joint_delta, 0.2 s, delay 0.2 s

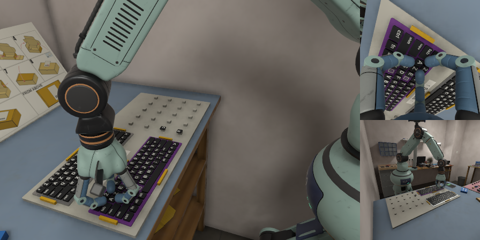R joints -24 38 98 -6 36 26, 456 213 16, 0 1 -100, 100 3 0, 21, tips 0 -19 133, 16 9 132, -16 9 132. Torso joints 249. Base. Camera 180 513 435, 31 -80 -52, -94 -35 -2

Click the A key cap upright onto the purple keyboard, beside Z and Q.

R500498500500502500505t500498500i502501500m498501500 B500500500
